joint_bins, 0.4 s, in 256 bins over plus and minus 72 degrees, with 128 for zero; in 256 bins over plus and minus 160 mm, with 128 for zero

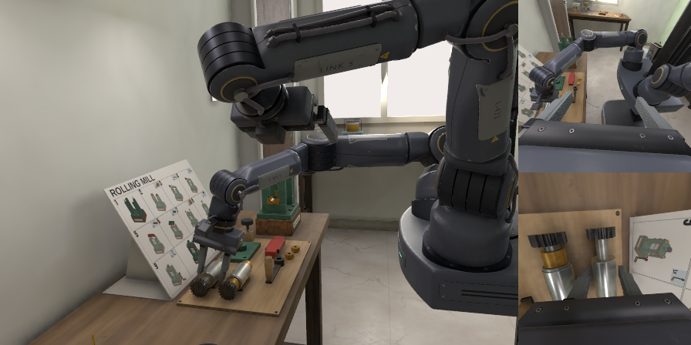R joints -13 94 59 44 85 -75 -30, 620 137 33, 26 0 -96, 96 -1 26, 47. L joints 66 21 41 74 21 115 65, 358 350 389, -15 -87 -47, -99 16 2, 110. Torso joints 503. Base. Camera 232 996 459, 28 -94 -19, -96 -27 -5

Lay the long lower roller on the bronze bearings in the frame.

128 129 128 127 128 129 128 109 128 128 128 128 128 128 128 255 128 128 128 128
